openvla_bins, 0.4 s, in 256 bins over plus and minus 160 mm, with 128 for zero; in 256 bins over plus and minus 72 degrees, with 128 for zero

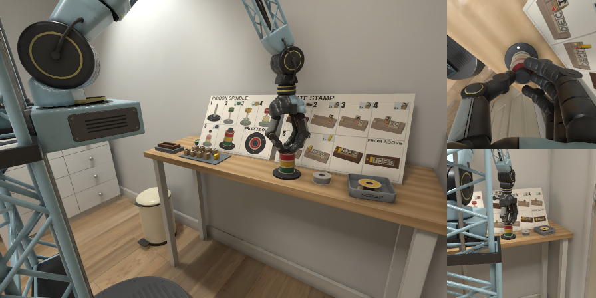R 223 -13 764, 9 94 32, 99 -12 9, 25, tips 0 -22 175, 30 12 175, 0 27 178, -30 12 175. Base. Camera 347, -6 -95 -31

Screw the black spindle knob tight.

128 128 129 133 207 154 18 128 128 128 128 128 128 128 128 128 128 128 128 128 128 128
